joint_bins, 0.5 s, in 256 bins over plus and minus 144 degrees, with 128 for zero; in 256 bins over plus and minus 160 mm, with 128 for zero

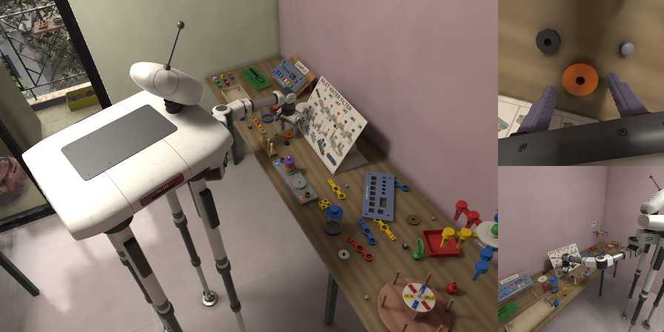R joints -51 83 94 65 96 83 154, 847 209 37, 1 1 -100, -21 98 1, 67. Torso joints 674. Base. Camera -228 -920 1334, 41 58 -70, 76 -65 -10

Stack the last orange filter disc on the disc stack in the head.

128 127 128 128 129 128 129 154 125 128 128 128
